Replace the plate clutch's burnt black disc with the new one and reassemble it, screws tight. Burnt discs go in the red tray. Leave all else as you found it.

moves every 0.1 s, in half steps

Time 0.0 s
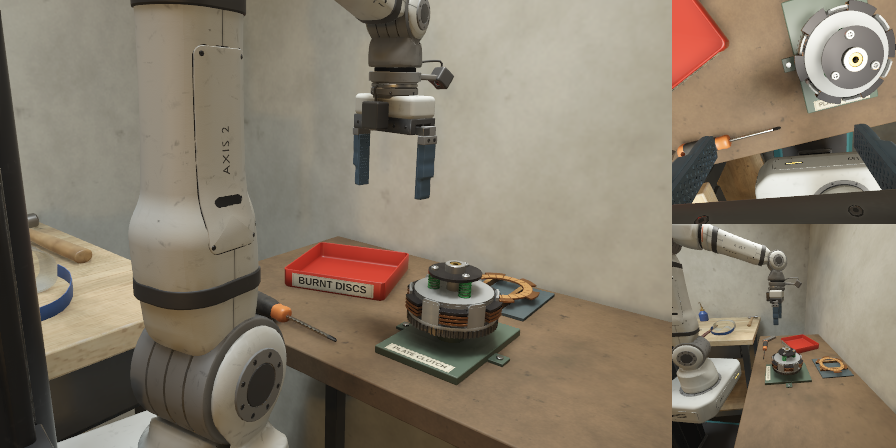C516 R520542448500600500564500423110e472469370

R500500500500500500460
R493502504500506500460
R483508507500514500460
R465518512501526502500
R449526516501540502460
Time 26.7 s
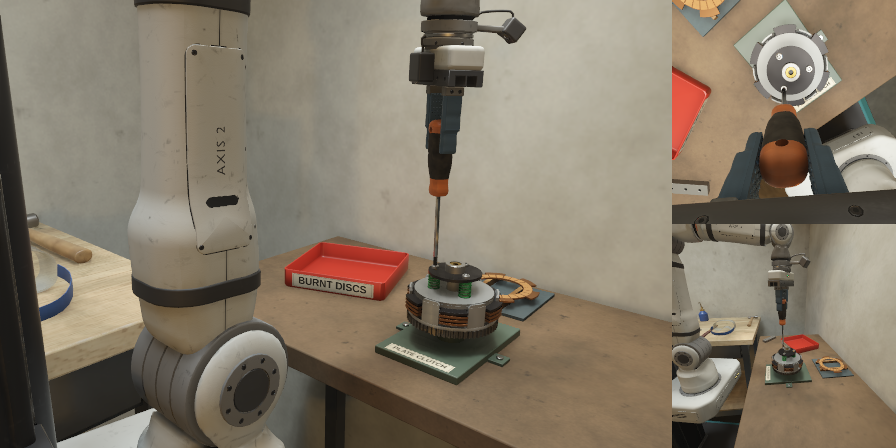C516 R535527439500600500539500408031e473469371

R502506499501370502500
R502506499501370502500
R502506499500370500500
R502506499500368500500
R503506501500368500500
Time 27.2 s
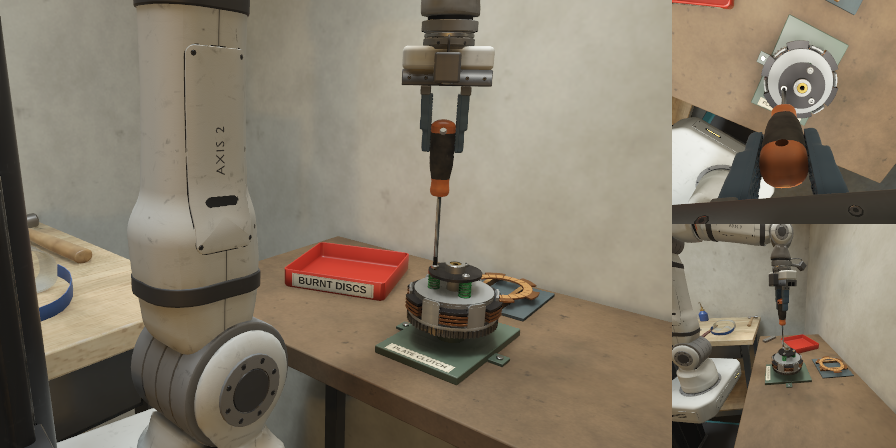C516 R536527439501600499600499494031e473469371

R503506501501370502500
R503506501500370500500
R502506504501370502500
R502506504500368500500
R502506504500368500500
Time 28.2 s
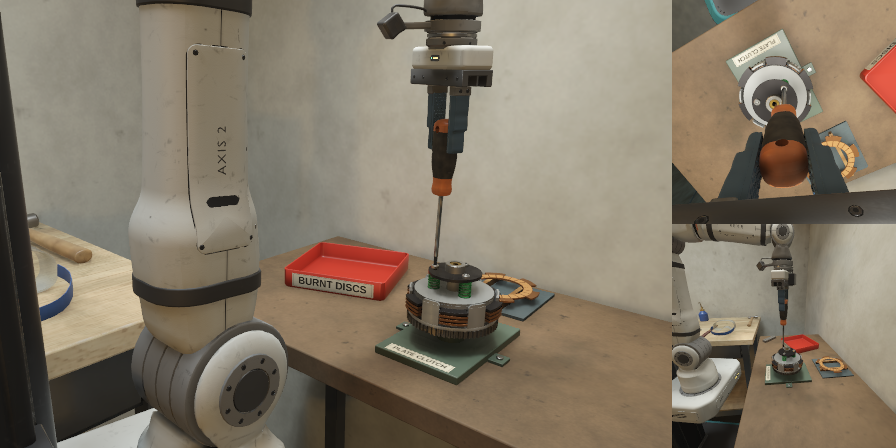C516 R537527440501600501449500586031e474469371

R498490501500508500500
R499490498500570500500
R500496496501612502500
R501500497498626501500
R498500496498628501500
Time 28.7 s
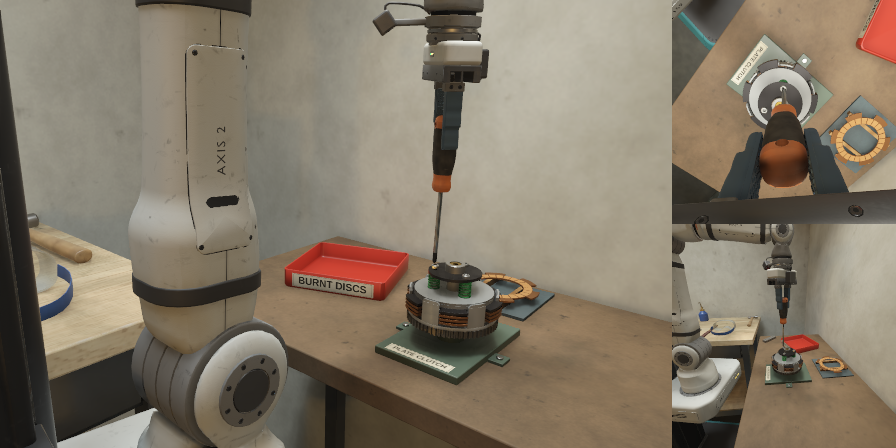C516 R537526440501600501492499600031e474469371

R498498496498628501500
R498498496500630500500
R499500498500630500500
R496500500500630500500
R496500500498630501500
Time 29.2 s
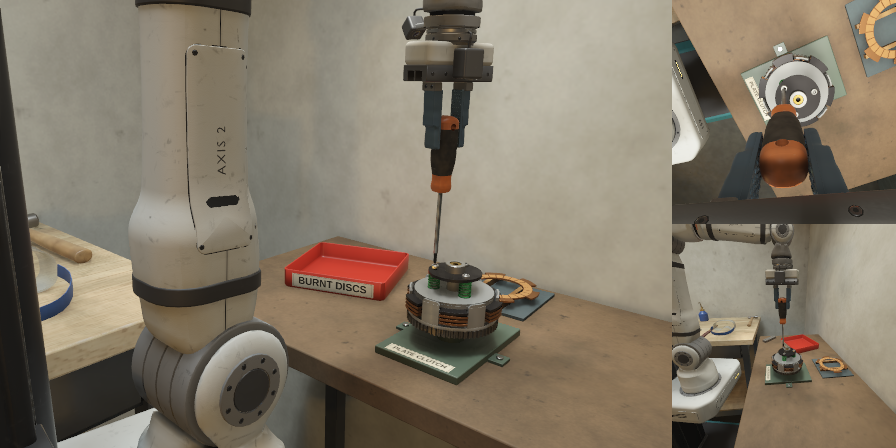C516 R536526439501600499591500542031e473469371

R496498500498630501500
R498500501500628500500
R496500502500628500500
R496500502501630502500
R497498504501630502500
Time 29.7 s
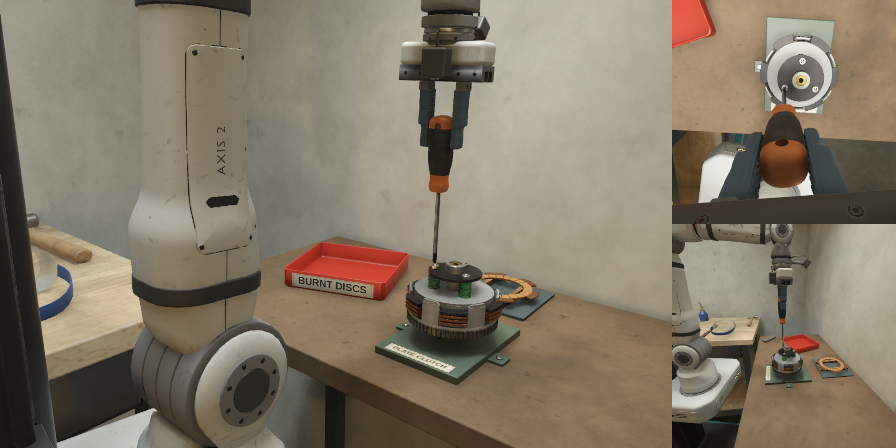C516 R536526439500600499585500447031e474469371

R499498503500630500500
R499498503498628501500
R501500502498628501500
R502500504500630500500
R501500502500630500500
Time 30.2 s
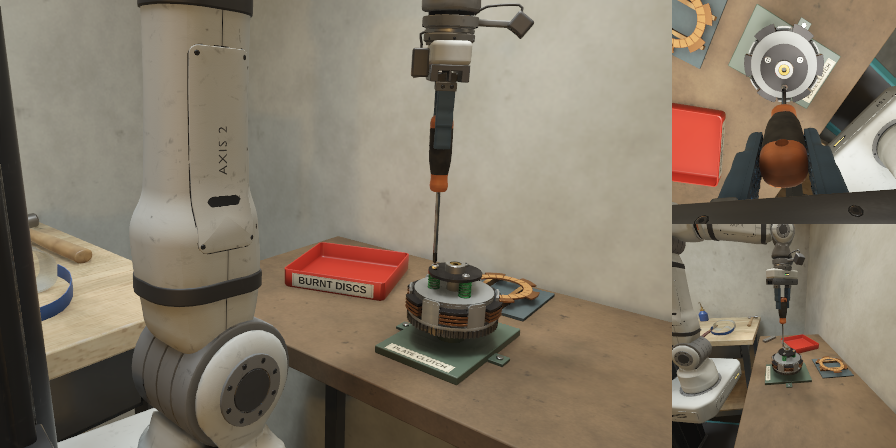C516 R536526440499600500490500400031e474469372

R501500502500630500500
R503500501500630500500
R503504501500604500500
R501510502500556500500
R500514500500490500500
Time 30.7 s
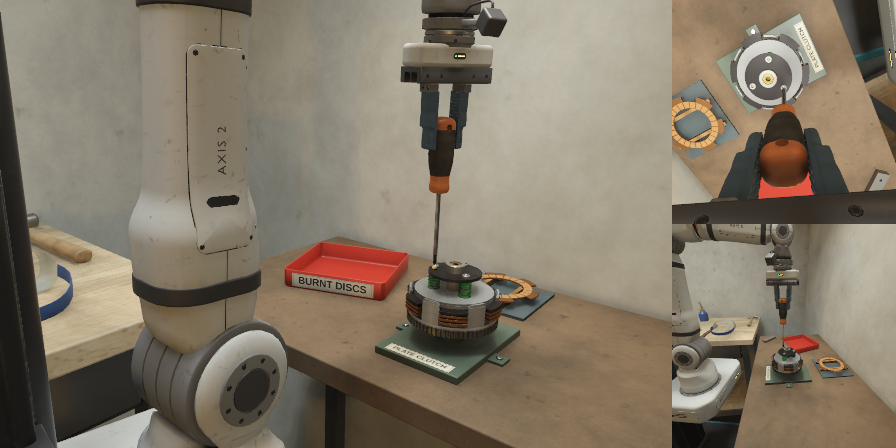C516 R536526440500600501411500455031e474469371

R497508499500428500500
R497506499500388500500
R497506499500370500500
R499506498500368500500
R499506498501368502500
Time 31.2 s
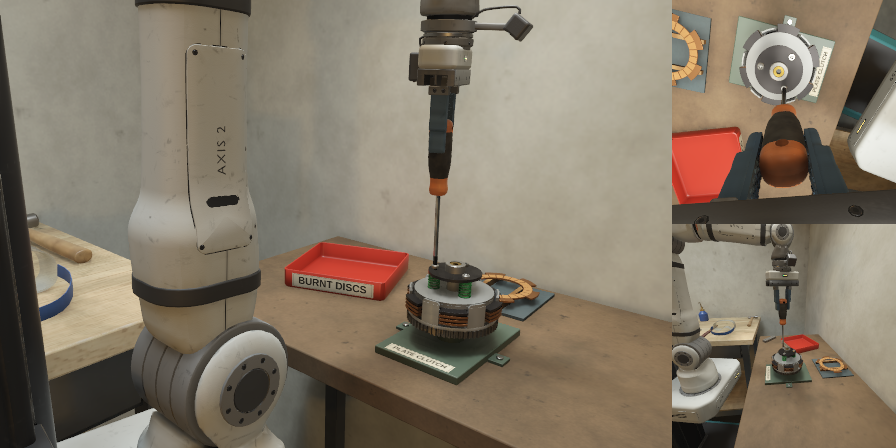C516 R535527440500600500473500404031e474469371

R501506497501368502500
R501506497500368500500
R499506498502368499500
R501506497500368500500
R502506499500368500500
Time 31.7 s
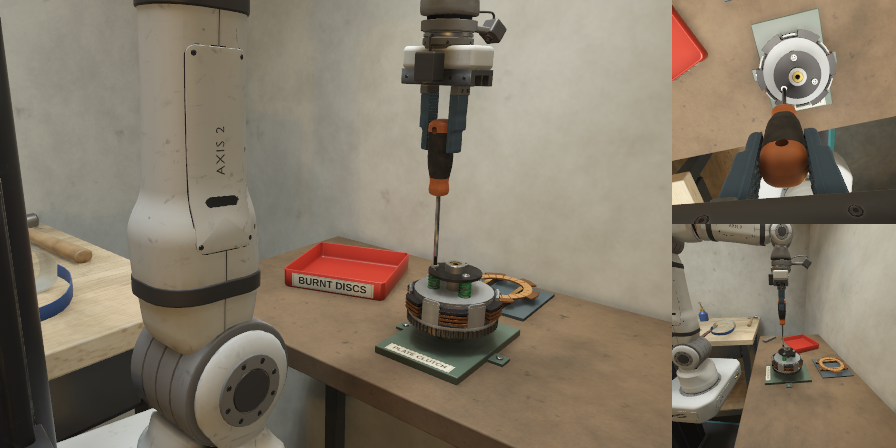C516 R535527439500600500567500426031e473469371

R502506499500368500500
R502506499500368500500
R503506501501370502500
R503506501501370502500
R504506503501368502500
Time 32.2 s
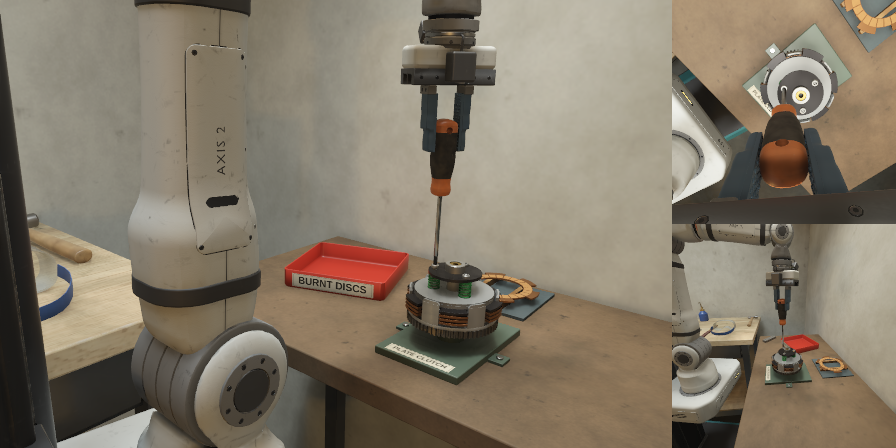C516 R536527439501600499593500537031e473469371

R501506502500368500500
R502506504501368502500
R502506504501368502500
R500506504501368502500
R500506504500368500500
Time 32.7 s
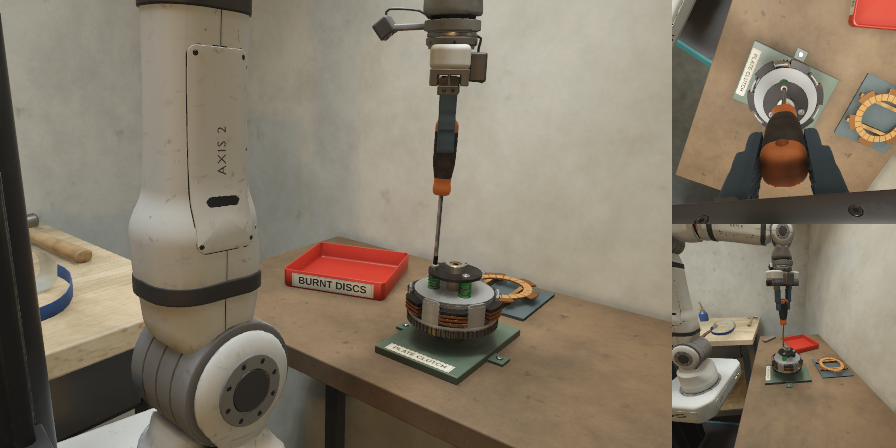C516 R537527440501600500508500600031e474469371

R497506504500368500500
R499506503501396502500
R499506503501442502500
hold
hold
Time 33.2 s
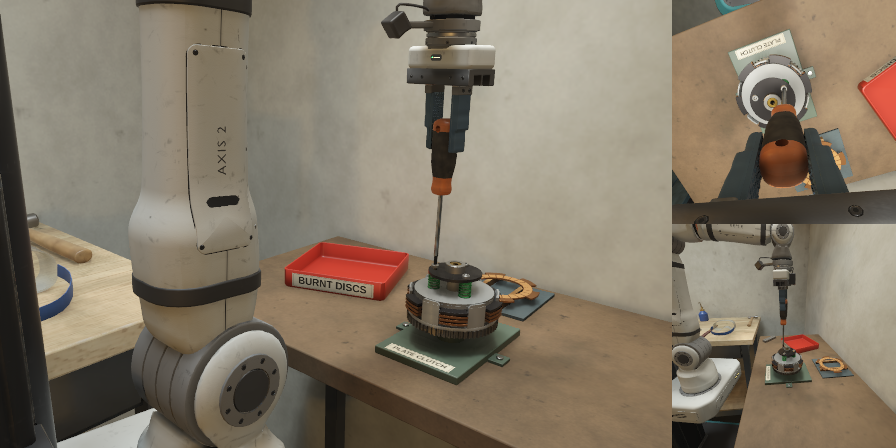C516 R537527440501600501443500582031e474469371

hold
R500498500
R500492500501508502500
R500490500501548502500
R499492498500594500500
R500498496498622501500
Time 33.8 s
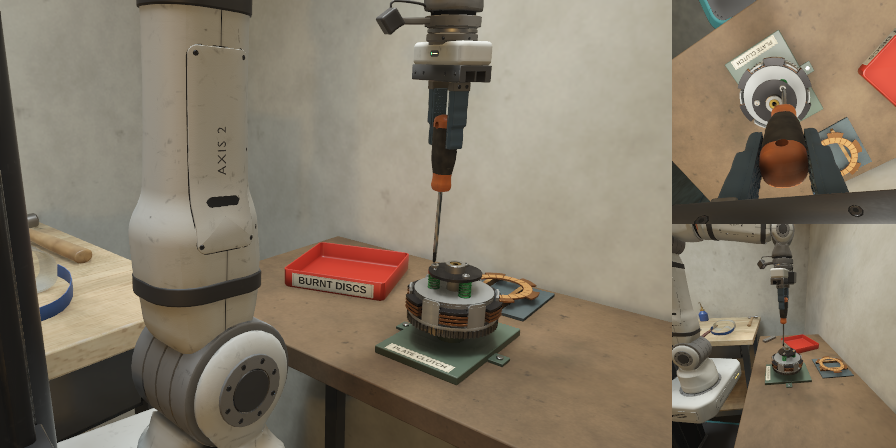C516 R537525440501600501470499595031e474469371

R500500496498628501500
R498500496498630501500
R498498496500630500500
R496498497500628500500
R496500497498628501500
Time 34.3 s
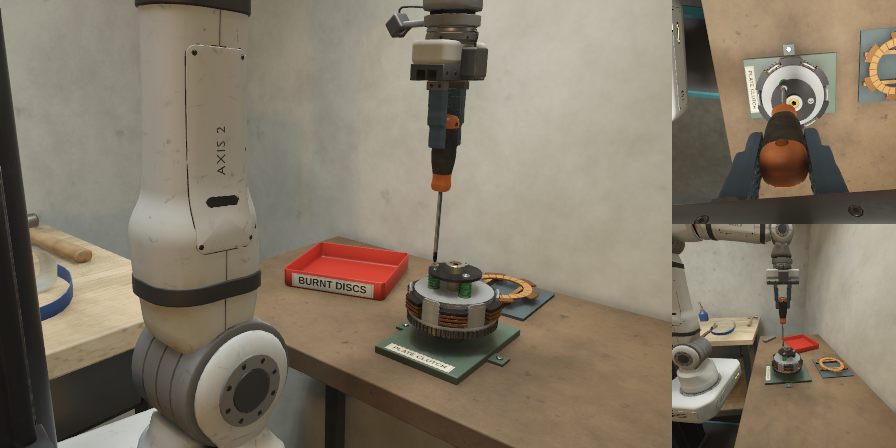C516 R537525439501600500572500570031e473469371

R497500499498630501500
R498500501498630501500
R496498500500630500500
R496500502500628500500
R496500502500628500500
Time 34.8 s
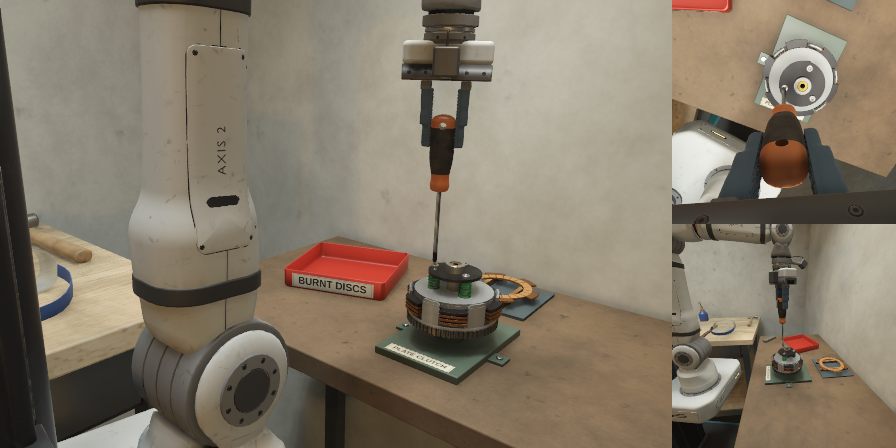C516 R536525439500600499594500467031e473469371

R497500504500630500500
R497498504500630500500
R499498503501630502500
R499500503501630502500
R501500502498630501500
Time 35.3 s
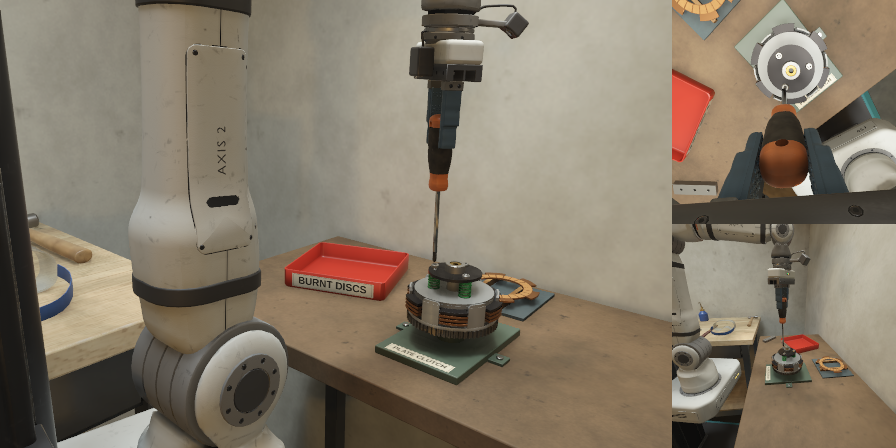C516 R535525440499600500512501401031e474469371

R501500502498628501500
R502498504500628500500
R504500503500630500500
R503500501500622500500
R503508501500580500500
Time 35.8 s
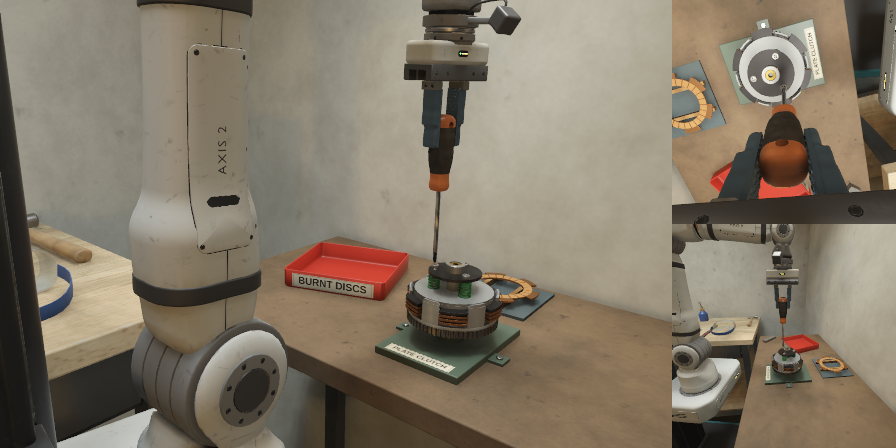C516 R536526441499600501417500444031e474469372

R500514500500526500500
R497512499500458500500
R497508499500406500500
R497506499500376500500
R497506499500368500500
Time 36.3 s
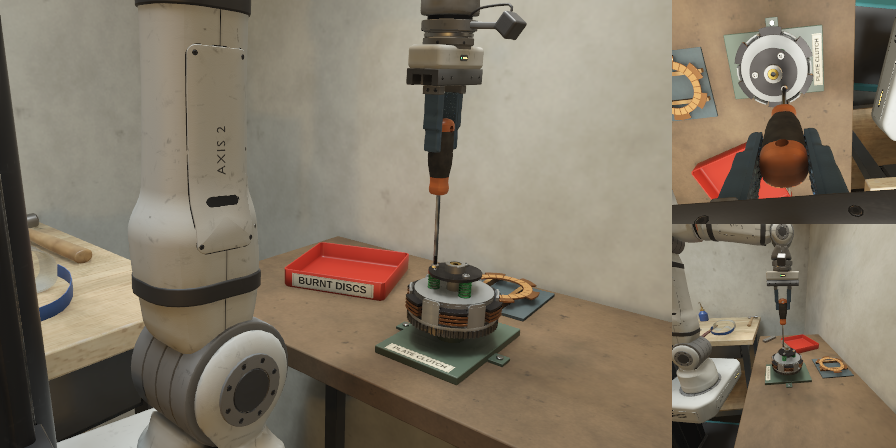C516 R536527440500600501443500418031e474469371

R499506498500368500500
R499506498500368500500
R501506497500368500500
R501506497500368500500
R501506497500368500500
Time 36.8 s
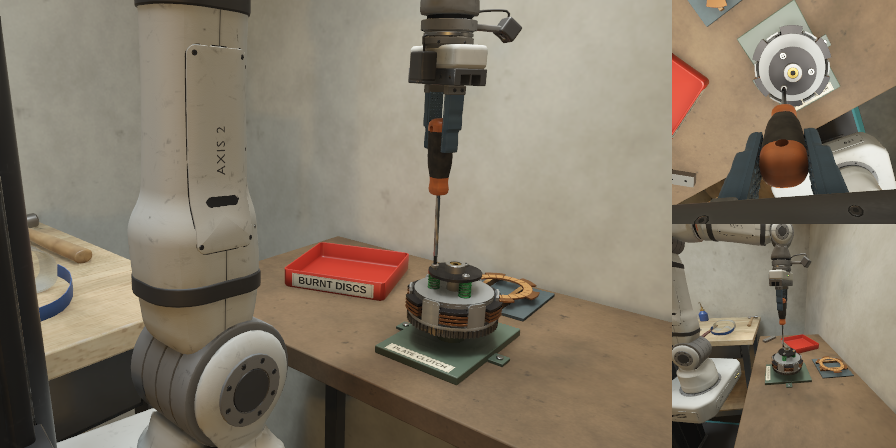C516 R535527440500600500539500408031e473469371

R502506499500368500500
R502506499501368502500
R504506498501368502500
R504506500500370500500
R503506501500370500500
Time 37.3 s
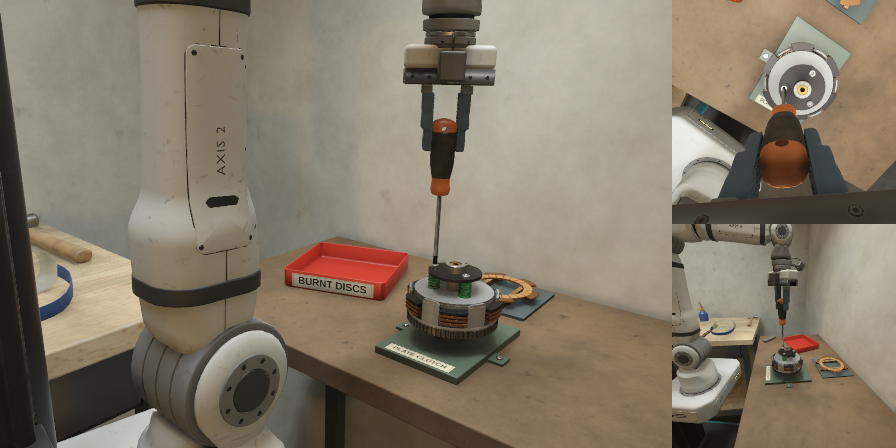C516 R536527439500600499600500505031e473469371

R504506503500368500500
R504506503500368500500
R502506504500368500500
R502506504500368500500
R502506504501368502500
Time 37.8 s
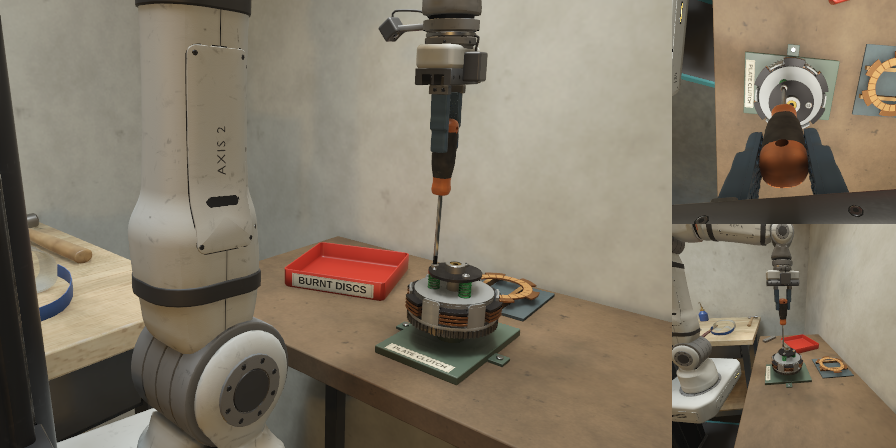C516 R537527439501600499540500592031e474469371

R502506504501368502500
R500506504500368500500
R497506504500376500500
R499506503500418500500
R500506500501464502500
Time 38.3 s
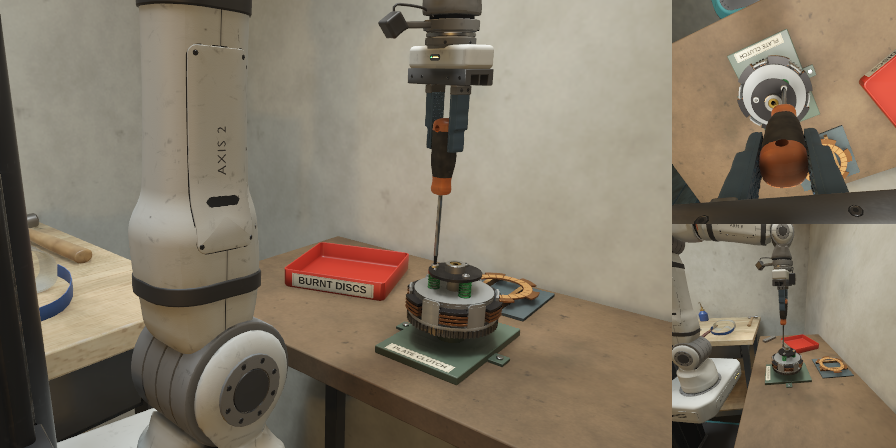C516 R537527440501600500445500583031e474469371

R500506500
hold
hold
R498492501
R500480500500508500500
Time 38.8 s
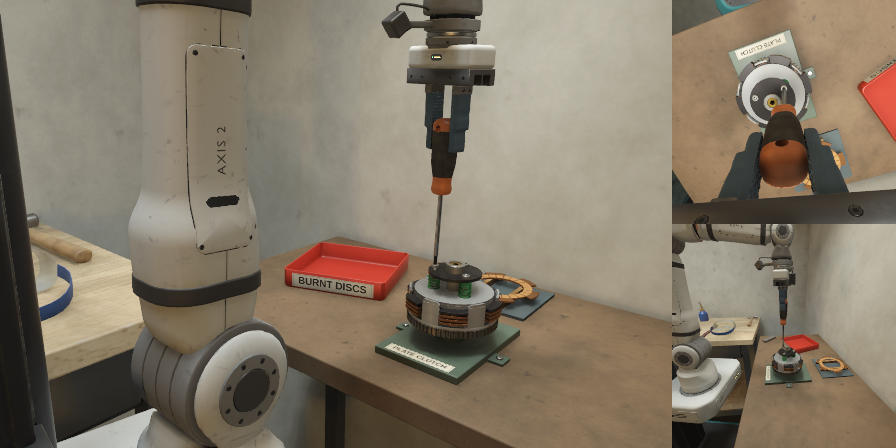C516 R537526440501600501442500582031e474469371

R504478498500548500500
R505490493500594500500
R511498487499622503500
R516500483498628501500
R519498481498630501500
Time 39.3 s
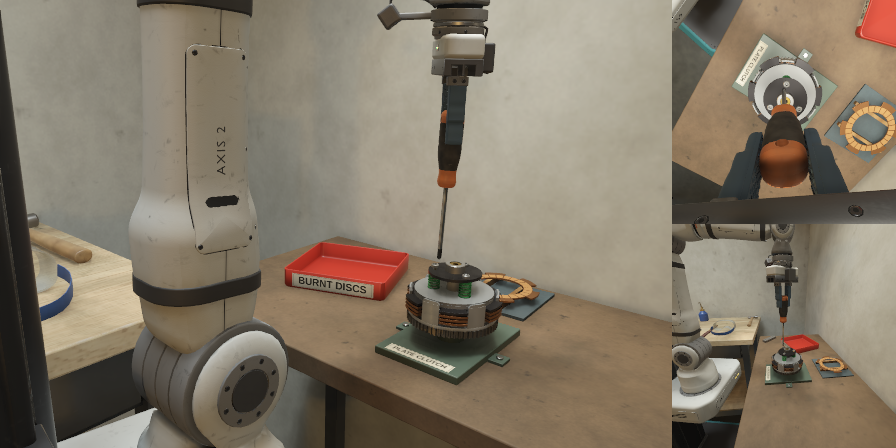C516 R539524438501600500513500599031e474469372

R521500480500630500500
R520500478500630500500
R520500478500628500500
R517498482498628501500
R515500485498628501500
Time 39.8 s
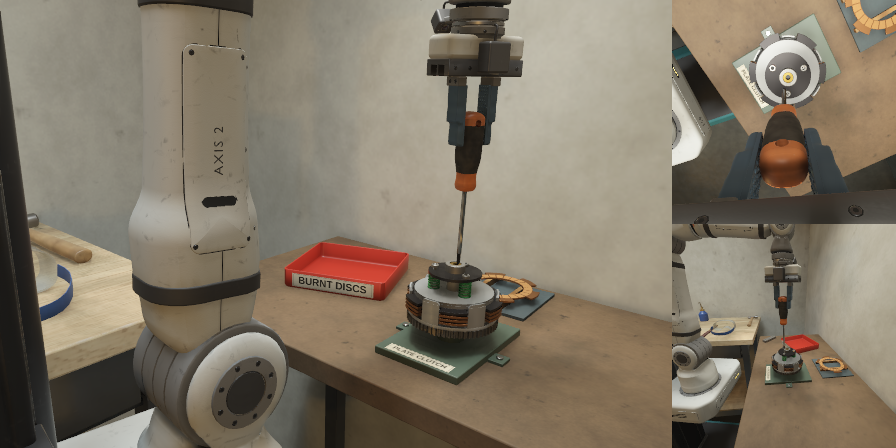C516 R544524433500600500595500532031e474469372

R509502491498630501500
R503502494500630500500
R499504498500630500500
R498506501500628500500
R497508504498628501500
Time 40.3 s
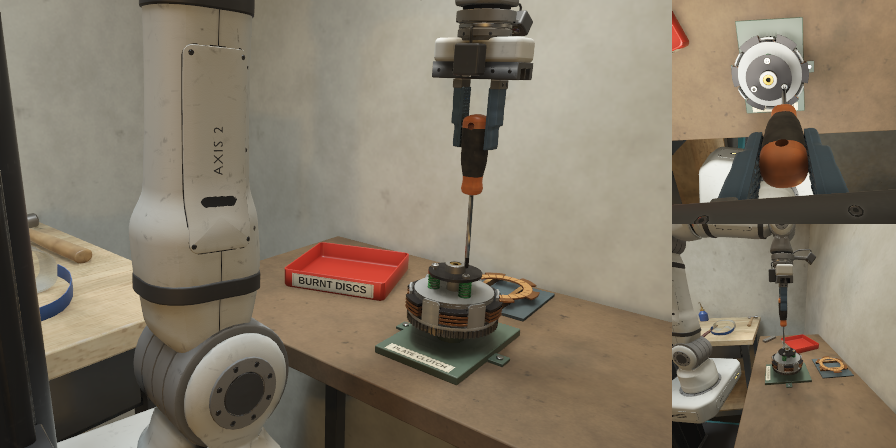C516 R545525431500600500571500429031e474469372

R499508503499630503500
R499506503501630502500
R499504503500622500500
R499502503500580500500
R501500502500534500500
